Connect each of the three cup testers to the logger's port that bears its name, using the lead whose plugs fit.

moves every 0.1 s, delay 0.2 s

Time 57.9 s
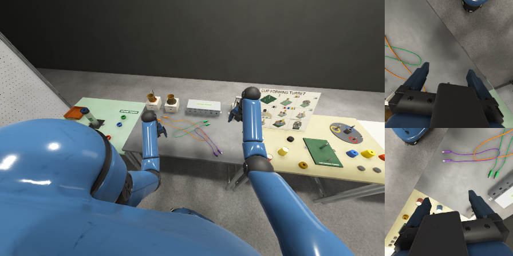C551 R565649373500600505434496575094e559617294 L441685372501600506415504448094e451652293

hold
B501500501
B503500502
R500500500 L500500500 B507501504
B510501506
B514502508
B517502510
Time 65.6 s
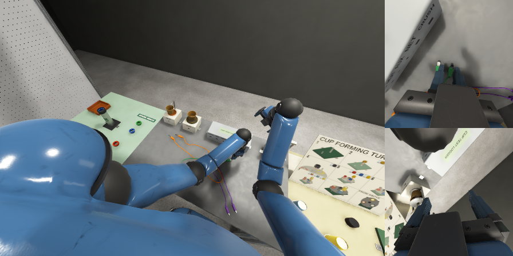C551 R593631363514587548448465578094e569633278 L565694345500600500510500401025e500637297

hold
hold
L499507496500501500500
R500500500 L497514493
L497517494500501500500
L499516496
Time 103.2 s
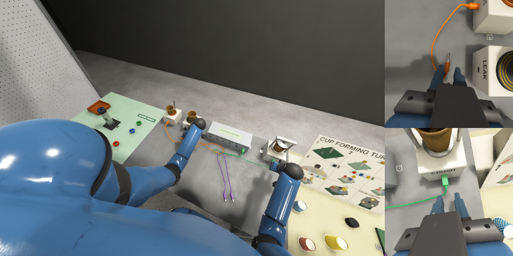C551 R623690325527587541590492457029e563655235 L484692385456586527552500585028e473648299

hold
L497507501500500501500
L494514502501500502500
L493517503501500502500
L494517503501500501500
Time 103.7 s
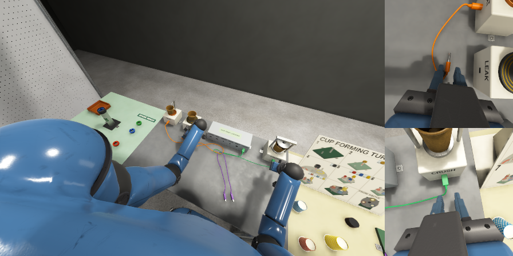C551 R623690325527587541590492457029e564655235 L484695386455585527552500586028e473648299

L496515502
L497512501
L498506501
L499502500
hold
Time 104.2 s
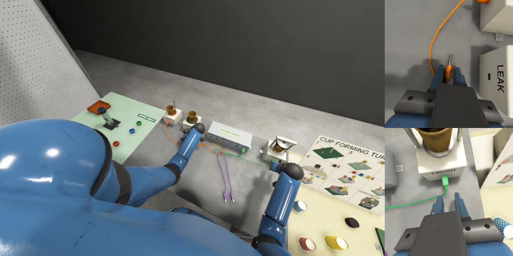C551 R623690325527587541590492457029e564655235 L481703387454584528551500586028e473648299

L500499500500500500473
L500499500
hold
hold
hold
hold
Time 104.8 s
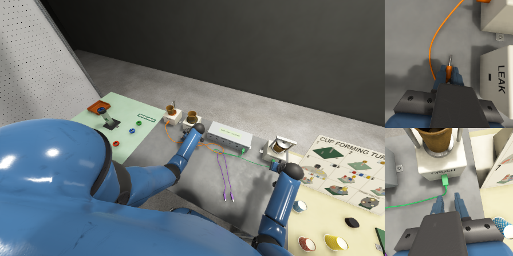C551 R623690325527587541590492457029e564655235 L481703387454584528552500586013e473648299

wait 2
R493500496499499500497 L500492500
R484500492498498500500 L502484499500501500500
R472501485497496501500 L510478496498506499500
R462501479496494502500 L520477492497513498500
R455502476496493502500 L532485487496520497500
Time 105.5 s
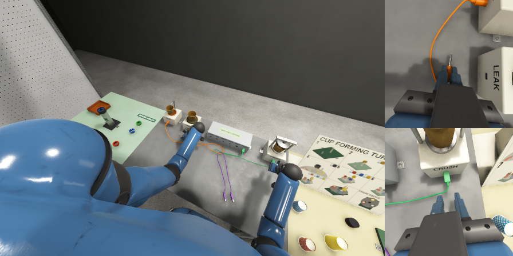C551 R618690322526588540591491460029e560655231 L482698386454584528553500585013e472648298

R452502475496493502500 L540495484495525496500
R452502474495493503500 L543500484496527496500
R452502474495492503500 L544501484497528497500
R452503475496492503500 L544501484498528498500
R452503475496492503500 L544500484500528498500
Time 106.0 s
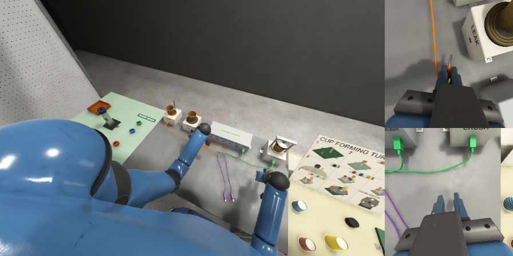C551 R596691310519591536595492471026e553656218 L500693380472589537581501559013e473650292

R451502475496492503500 L543500483501528498500
R451502474496492503500 L543499483502528498500
R452502474496492503500 L543500483504528499500
R452502475497492503500 L544500484505527499500
R454502476497492504500 L542501484504526499500
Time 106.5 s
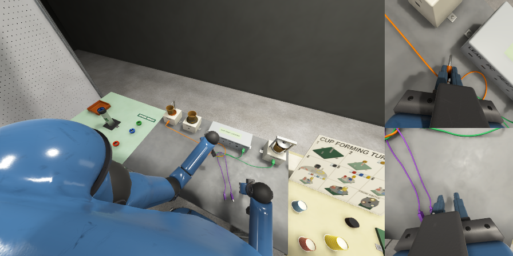C551 R569692296509595531599495487026e550654201 L524693371497589546600499507013e473652285

R458502478497493504500 L539501484504525499500
R468502484498495503500 L530501487503518499500
R480501490499496502500 L518501492502511500500
R490501496499498501500 L508500497501506500500
hold
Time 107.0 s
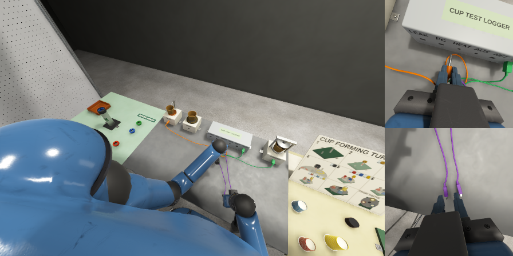C551 R545693283501596527600499500026e558652190 L546694362520585549592500462013e474653281

R499500500
hold
hold
L502501505
L504502510
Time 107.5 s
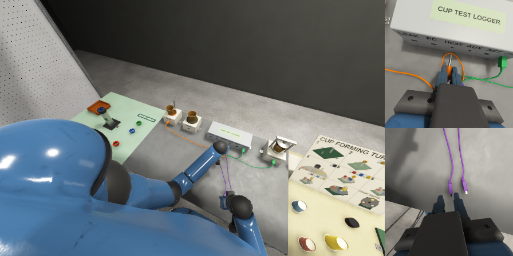C551 R543694282500597526600500501026e560651190 L548694362523585548590500457013e474653281

L505501511
L505500511
L505500511
L505499510
L505499511
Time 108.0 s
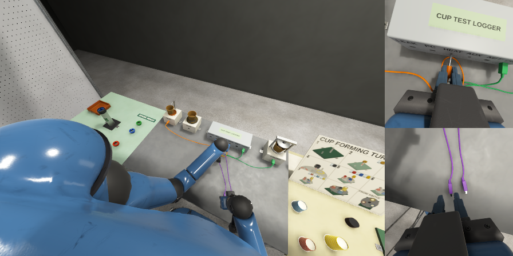C551 R543694282500597526600500501026e560651190 L550695367523585548590500457013e478651285

L505499512501500499500
L506499513502500499500
L506499514
L506499514502500499500
L506499514
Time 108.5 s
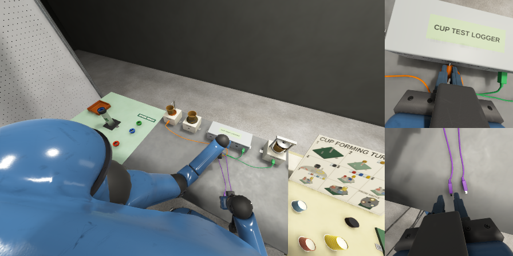C551 R543694282500597526600500501026e560651190 L553695372523584548590500457013e481649289

L506499515503500499500
hold
hold
L506499513
L503499508501500499500
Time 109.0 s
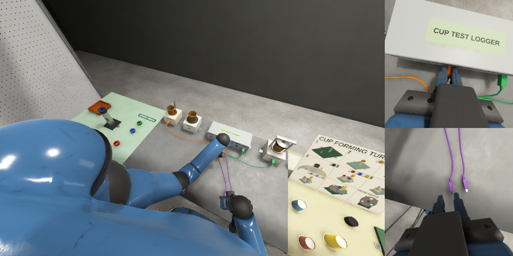C551 R543693283500596526600500501026e560652192 L554695375523584549590500457013e483648292

L500499502500500500500
L500499501
hold
hold
R501506497500502500500 L500499501500500500514
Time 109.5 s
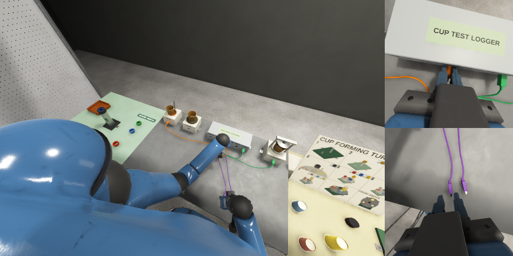C551 R543694282500597526600500501026e559651190 L553695372523585548590500457013e481649289

R503513496500504500500
R503517497500504500500
R502517499500503500500
R501514501
R500512502
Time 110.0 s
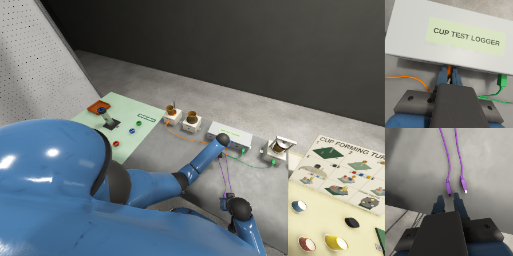C551 R544699281501597526600500497026e560651188 L553695373523585548590500457016e482649289

R499507502
hold
hold
R500499500500500500474
hold
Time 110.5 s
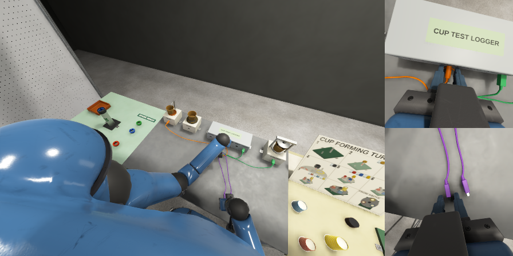C551 R544704281501597526600500496026e560651188 L553695373523585548590500457027e482649289

hold
hold
hold
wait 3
R500493500 L498494495
R500485501500499500500 L495488490
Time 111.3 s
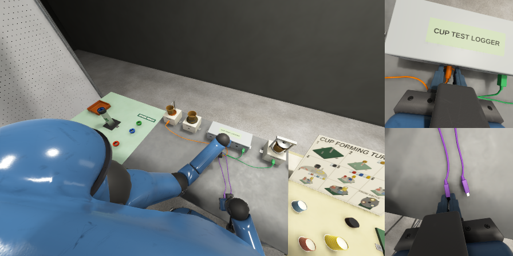C551 R544704281501597526600500496009e560651188 L553695373523585548590500457027e482649289

R501479506501493501500 L494484483497503499500
R503476511503487501500 L493481475493506498500
R505482516505481501500 L492482469487511496500
R506490519506476501500 L493484465482516494500
R506495521507474501500 L494484463481518491500
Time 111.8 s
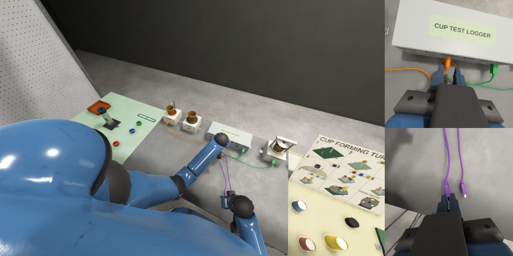C551 R545695284497596528600501506009e557651190 L550688365526586543588496453027e478651286

R506496522508474500500 L494483463481519490500
R506496521509475500500 L494482462481519489500
R506497521510475499500 L494482462482518487500
R506497521511475499500 L497486462484516486500
R506496520511476499500 L501492465486514488500
